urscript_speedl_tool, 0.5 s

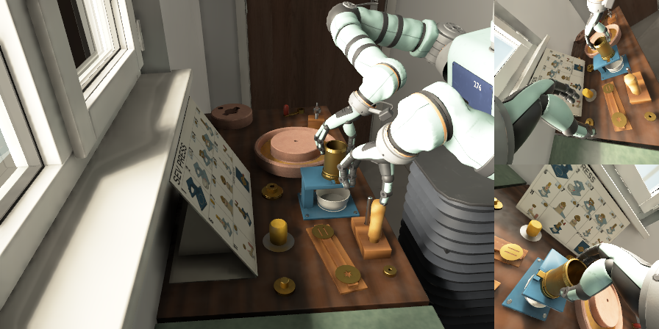R 192 490 862, 0 100 0, -99 0 15, 48, tips 12 9 104, 18 70 105, 3 70 105. L 186 410 575, 0 100 0, 60 0 -80, 58, tips 13 -4 105, 18 -74 106, 4 -75 105. Base. Camera 661, -3 52 86, 100 5 0

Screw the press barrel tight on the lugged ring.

speedl(in_tool([-0.001, 0.001, 0.000, 0.00, 0.00, 0.00]), a=5) # right
rq_move(75) # right
set_thumb([0.001, -0.012, 0.000]) # right
set_index([0.001, 0.010, 0.000]) # right
set_middle([0.000, 0.009, 0.000]) # right
speedl(in_tool([0.000, -0.001, 0.000, 0.00, 0.00, 0.00]), a=5) # left
rq_move(70) # left
set_thumb([0.000, 0.000, 0.000]) # left
set_index([0.000, 0.000, 0.000]) # left
set_middle([0.000, 0.000, 0.000]) # left
set_base([0.000, 0.000, 0.000])
